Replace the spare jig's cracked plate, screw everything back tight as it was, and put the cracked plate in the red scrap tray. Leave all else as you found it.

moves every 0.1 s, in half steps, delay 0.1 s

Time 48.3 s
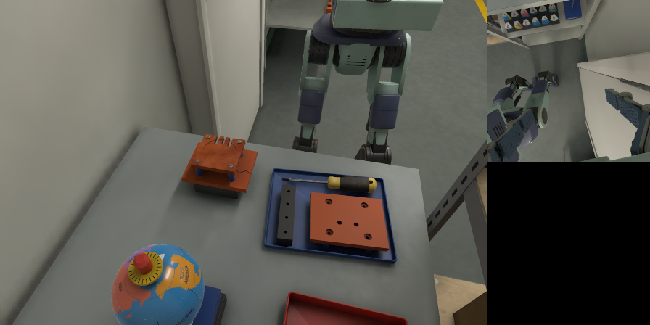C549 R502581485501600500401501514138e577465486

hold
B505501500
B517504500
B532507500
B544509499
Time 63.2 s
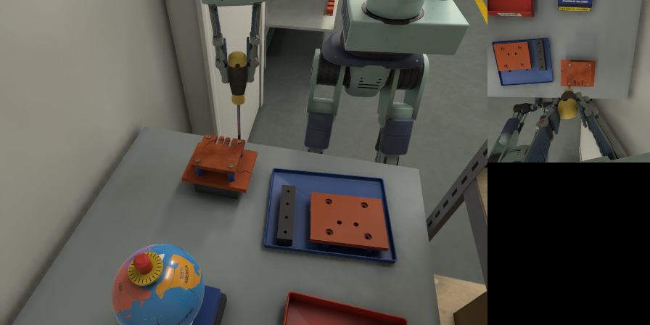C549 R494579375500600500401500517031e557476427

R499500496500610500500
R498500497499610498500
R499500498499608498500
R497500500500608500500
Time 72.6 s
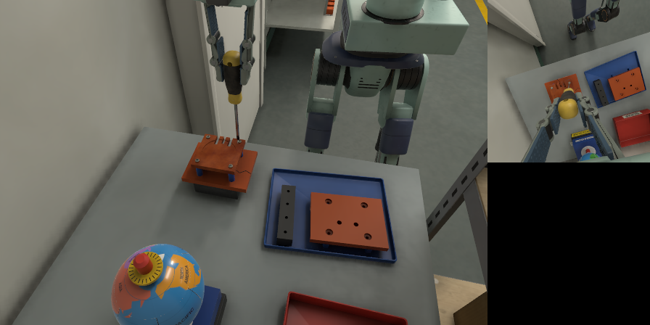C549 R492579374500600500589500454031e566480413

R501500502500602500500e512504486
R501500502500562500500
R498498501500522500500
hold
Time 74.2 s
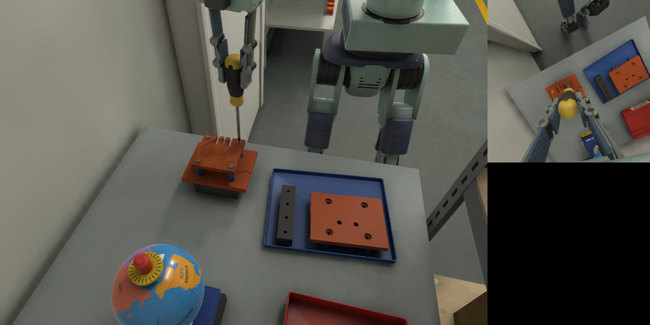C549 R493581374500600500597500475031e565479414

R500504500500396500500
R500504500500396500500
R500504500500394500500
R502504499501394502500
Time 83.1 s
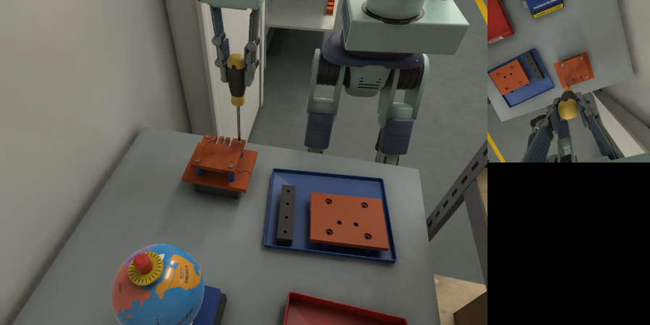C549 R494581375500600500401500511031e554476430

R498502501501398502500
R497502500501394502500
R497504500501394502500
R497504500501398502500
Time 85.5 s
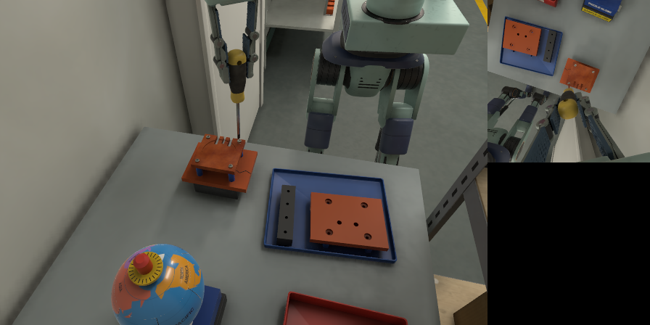C549 R494579375500600500401500483031e554476430

R500500500497602500500
R502500499500602500500
R500500497500602500500
R500500497500602500500
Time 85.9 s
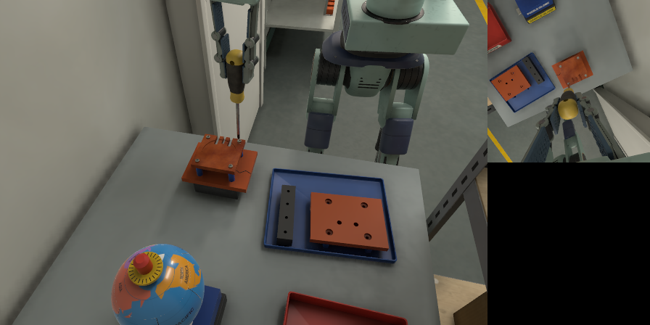C549 R494579375500600500418500558031e557476427

R499498498499602498500
R499500498497600500500e505502493
R499500498497604500500
R499500498500604500500
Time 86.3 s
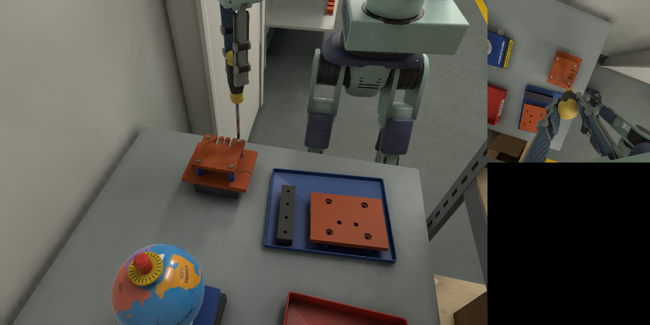C549 R494579375500600500482500598031e558476425

R499500498500604500500
R499500498500602500500
R498498501497604500500
R497498500498596501500
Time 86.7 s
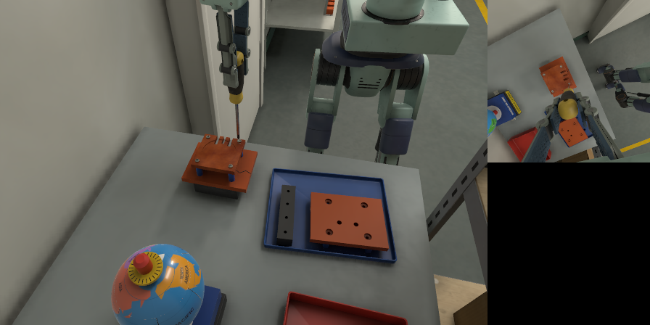C549 R493579374500600500557500582031e561477421

R499500498500560500500
hold
hold
R500500503500500500500
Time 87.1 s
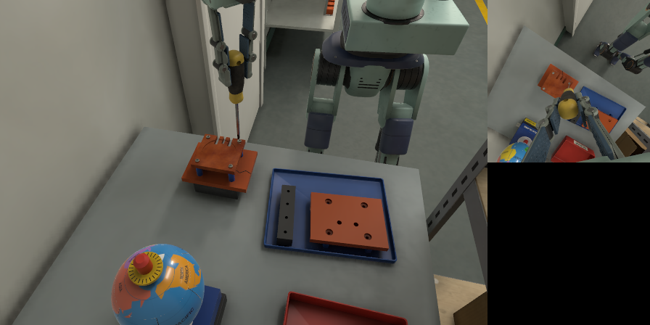C549 R493579374500600500583500556031e562477420

hold
R500502500
R502506499
R503510500
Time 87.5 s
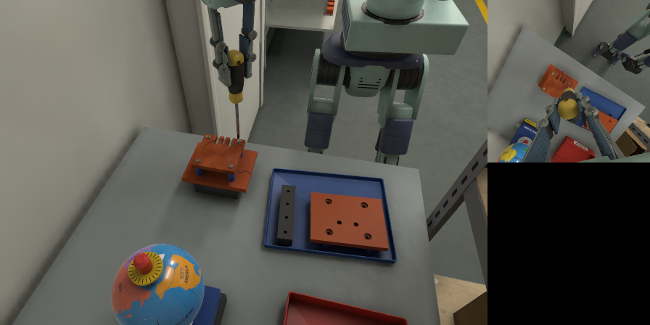C549 R493579374500600500583500556031e561477420

R503512500500494500500
R502506499500458500500
R500502500500418500500
R501500502500404500500
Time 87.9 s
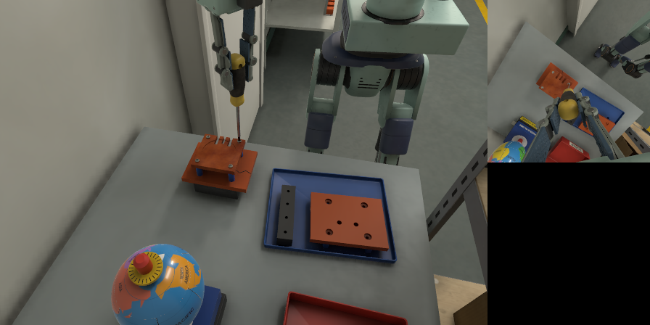C549 R493581374500600500568500573031e560477421

R503500500500402500500
R503500500501398502500
R500500500500400500500
R500500500500398500500
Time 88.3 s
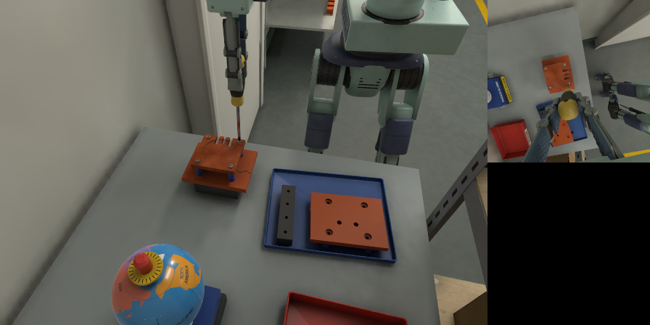C549 R494581374500600500499500600031e558477424

R501500502500398500500
R501500502500398500500
R501500502500398500500
R501500502500400500500e483498521
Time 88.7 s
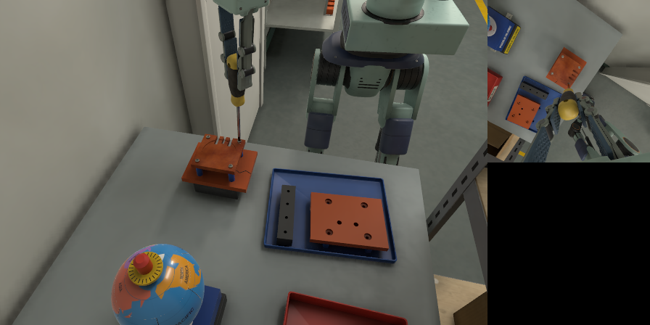C549 R494581375500600500429499571031e556476427

R501500502500400500500
R500500503499398498500
R498500501500400497500
R500500500502402499500
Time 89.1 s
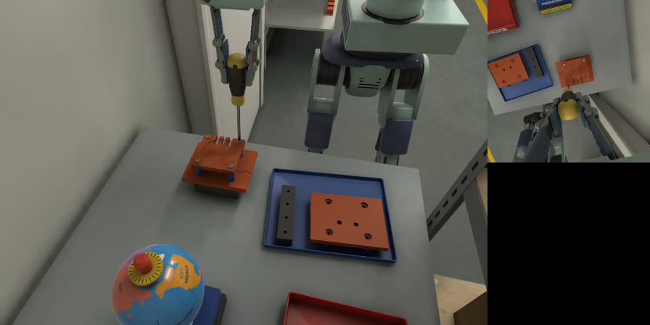C549 R494581375500600500400500500031e553476431

R500502500500402500500
R498500501500398500500
R498500501502398499500
R498500501502400499500
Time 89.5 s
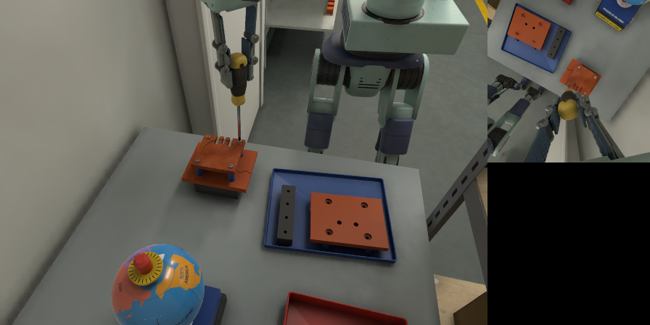C549 R494581375500600500427500431031e550477434

R498500501500400500500
R500500500500400500500
R499500498502404499500
R499500498502426499500
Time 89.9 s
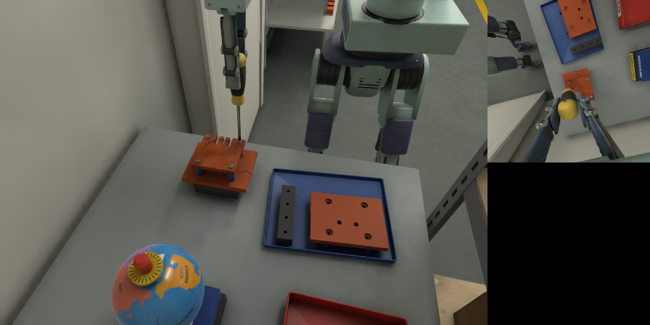C549 R493581375500600499495499400031e547478436

R500496500502452499500
R501490502500476500500
R500486500
R497484500500510500500
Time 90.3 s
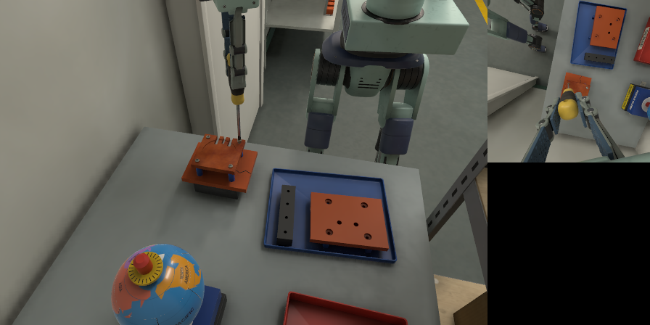C549 R493580375500600500527500404031e547478438

R493484495500530500500
R487484490500556500500
R478486485500578500500
R471488480500588500500
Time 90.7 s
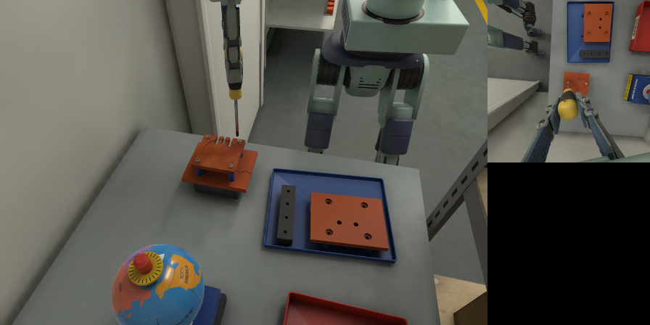C549 R491576374500600500496500400031e547478435

R468492479500590500500
R465496479498588501500
R465498479498590501500
R467502478498590501500
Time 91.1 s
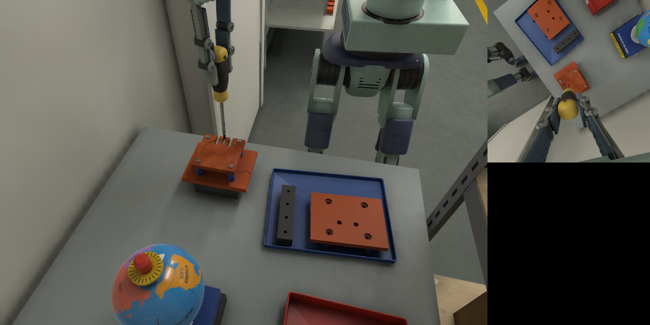C549 R484575369500600500434500425031e544482428

R466504476499590498500
R467504478499588498500e479528473
R470508481498586501500
R475510484498582501500
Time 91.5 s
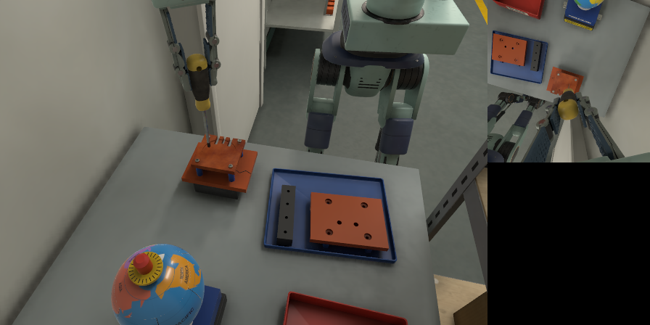C549 R476576364501600500401501483031e540488421

R482512486498574501500
R488514491500550500500
R495514497500526500500
R497508500500512500500
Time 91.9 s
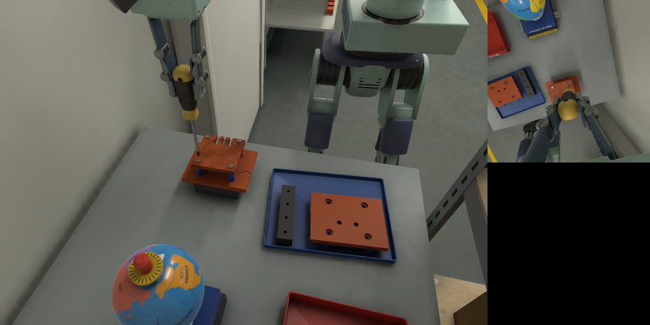C549 R473579362500600500404500530031e539492417

hold
hold
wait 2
R498504501
R496508501
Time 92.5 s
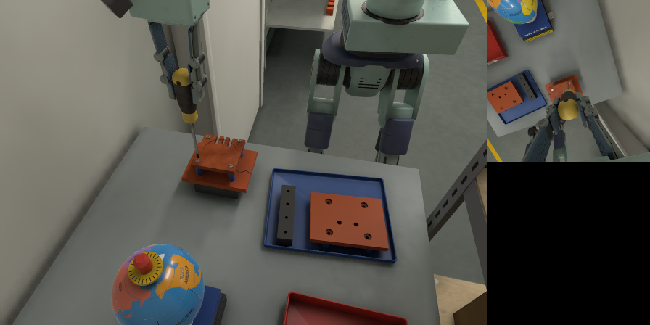C549 R472579362500600500405500532031e539492417

R496512501
R498512501500494500500
R498508501500460500500
R498502501500424500500
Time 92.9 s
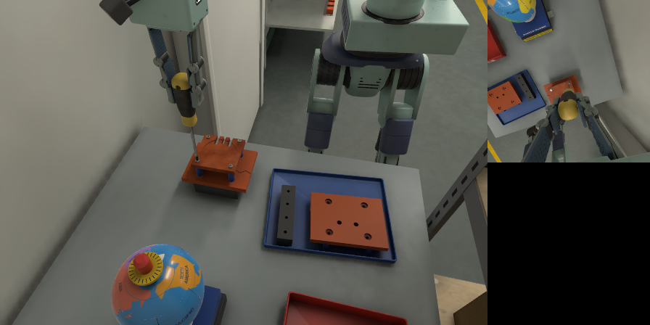C549 R472582362500600500404500527031e538493417

R498502501500406500500
R501502502501402502500
R500502500501404502500
R498502501500402500500
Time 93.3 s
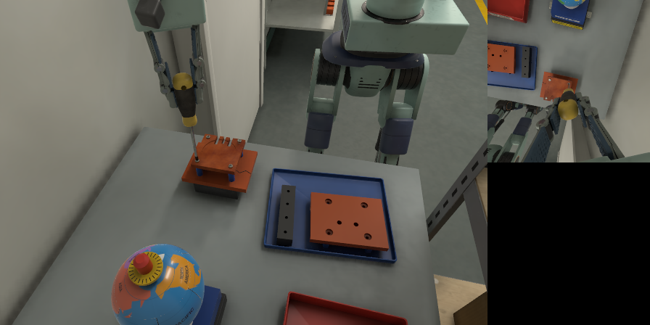C549 R472582362499600500409500458031e535493420

R498502501502404499500
R498502501500402500500
R500502500501404502500
R500502500503402500500
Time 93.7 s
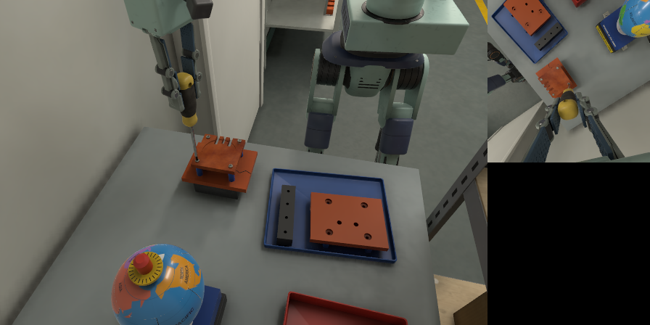C549 R471582362500600499462499408031e532494424

R497502500502404499500
R498502501502404499500
R498502501502404499500
R500500500503412500500
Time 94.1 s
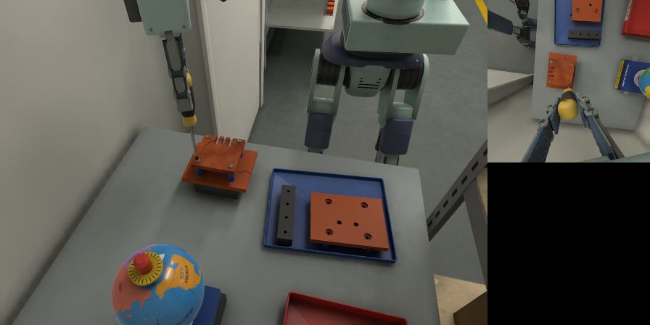C549 R471582362500600499534500406031e529495426

R500494500
R500486503500504500500
R500486503500554500500
R502494499500590500500
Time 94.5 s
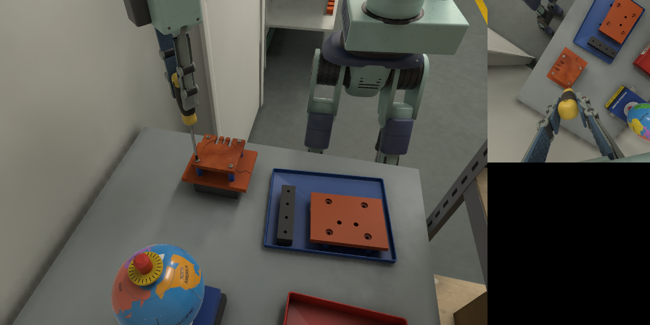C549 R471580362500600500552500415031e529495427

R503500498499608498500
R501498502499608498500e511494491
R501498502500608500500
R502500499500608500500
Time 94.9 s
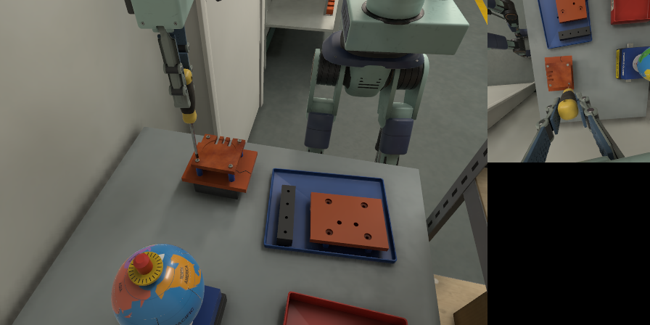C549 R471580363500600500475500403031e532494424

R502500499500610500500
R502498499498610501500
R502498499498610501500
R502500499499610498500
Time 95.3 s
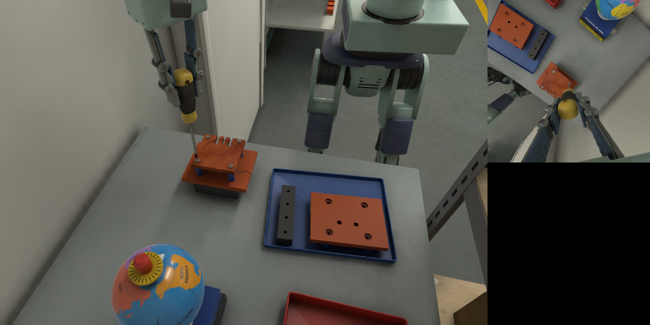C549 R472580362500600500411500454031e536492420

R500500500499608498500
R500500500499612498500
R502498499500610500500
R502500499500610500500
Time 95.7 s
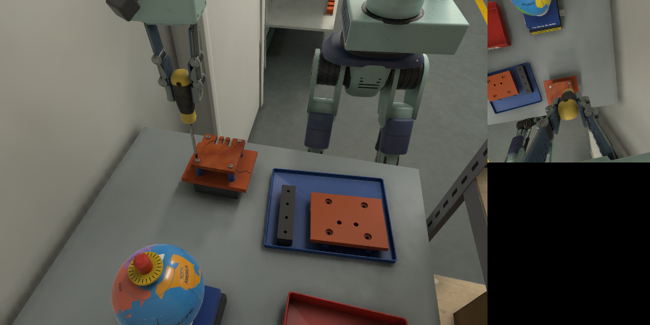C549 R472580362500600500406500535031e539492416

R500500497500610500500
R499500498498608501500
R499500498497608500500
R502500499497610500500
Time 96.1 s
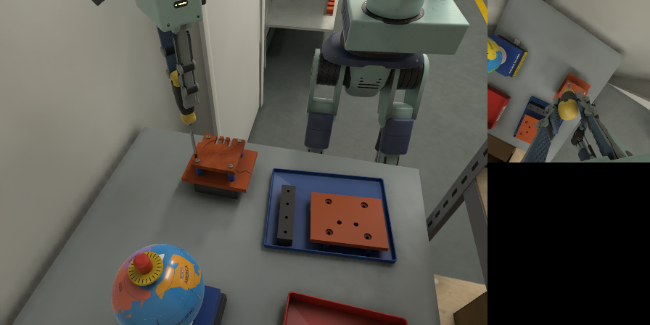C549 R472580362500600500463500593031e542492412

R499500498500612500500
R499500498500610500500
R499498498499610498500
R498500501499606498500
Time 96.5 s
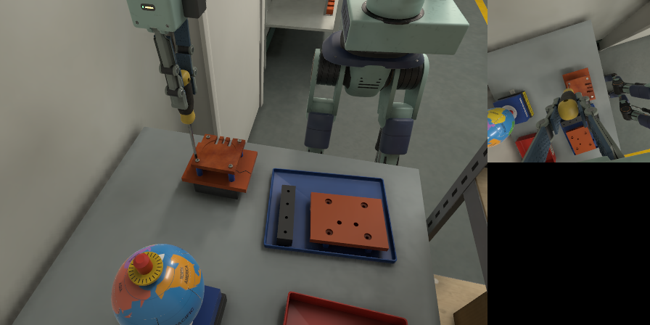C549 R471580361500600500546500589031e544494408

R498500501500608500500
R500500500498608501500
R500498500498610501500
R498500501500608500500
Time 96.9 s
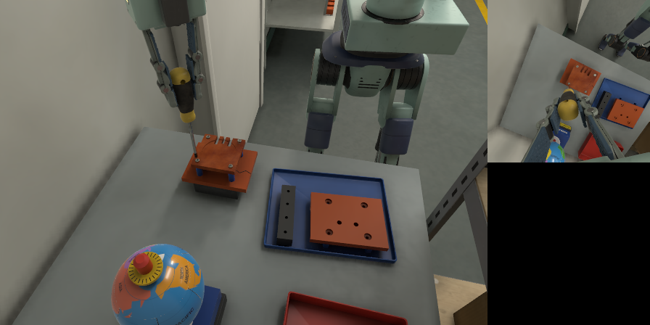C549 R471580361500600500596500526030e547495404

R498500501500608500500
R501502502500610500500
R501500502500608500500
R498500501500604500500
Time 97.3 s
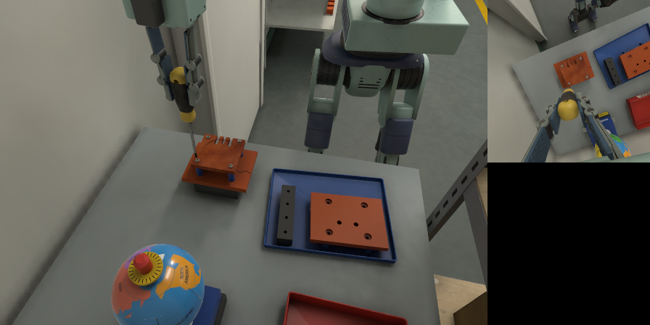C549 R471580362500600500584500446030e550497400

R500500500500562500500
R501498502500522500500
hold
R500500500
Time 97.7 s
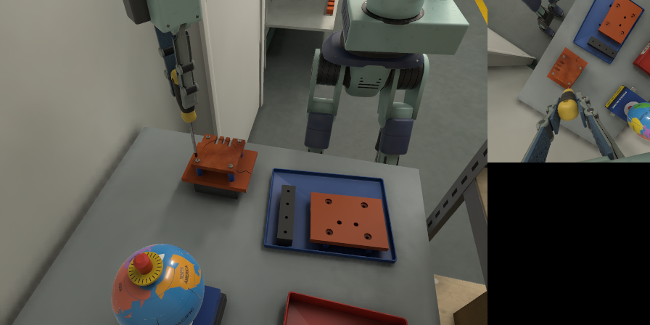C549 R471580362500600500557500418030e550498398

hold
hold
R499504498
R500510497
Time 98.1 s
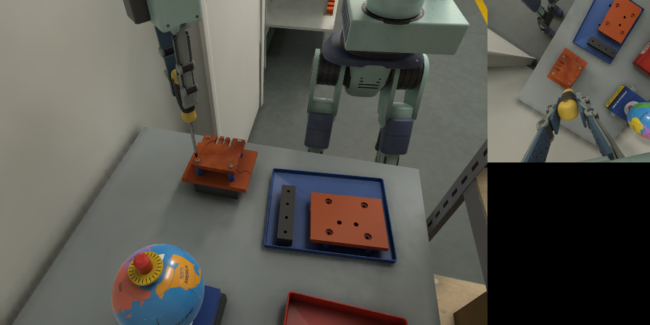C549 R471580362500600500558500418030e550498398

R500514497
R502514499500494500500
R500508500500456500500
R500504500500416500500
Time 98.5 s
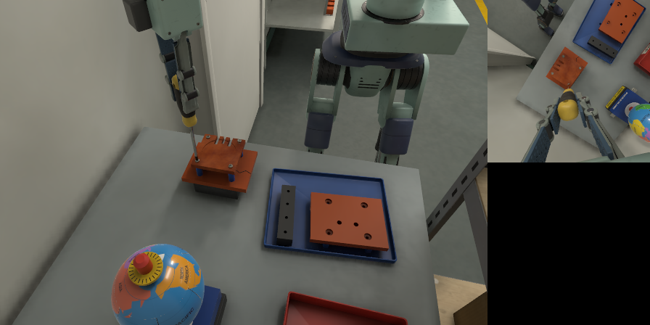C549 R471582361500600500562501422030e550498398

R499504498500398500500
R499504498500396500500
R499504498500396500500
R500504500500394500500
